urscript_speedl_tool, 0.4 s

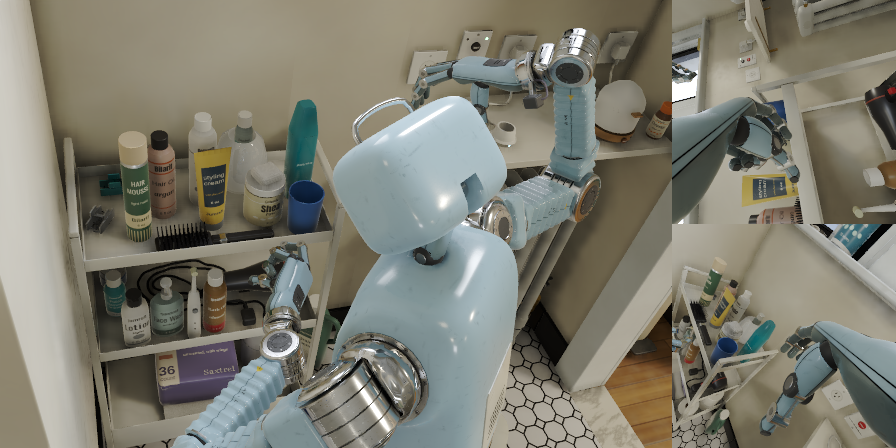R 300 688 1028, 0 100 0, -81 0 59, 108, tips 16 23 126, 25 155 127, 7 155 127, -11 156 122, -28 156 103. L 6 987 893, -72 39 57, -54 21 -82, 52, tips 16 -55 128, 25 -123 128, 6 -123 127, -9 -63 72, -20 -61 63. Camera 1749, 10 69 72, 99 -14 0

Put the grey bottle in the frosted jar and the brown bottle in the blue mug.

speedl(in_tool([0.001, -0.001, 0.000, 0.00, 0.00, 0.00]), a=5) # right
rq_move(0) # right
set_thumb([0.000, 0.000, 0.000]) # right
set_index([0.000, 0.000, 0.000]) # right
set_middle([0.000, 0.000, 0.000]) # right
set_ring([0.000, 0.000, 0.000]) # right
set_little([0.000, 0.000, 0.000]) # right
speedl(in_tool([0.200, 0.057, 0.093, -0.36, -0.43, 0.22]), a=5) # left
rq_move(133) # left
set_thumb([0.000, 0.000, 0.000]) # left
set_index([0.000, 0.000, 0.000]) # left
set_middle([0.000, 0.000, 0.000]) # left
set_ring([0.000, 0.000, 0.000]) # left
set_little([0.000, 0.000, 0.000]) # left
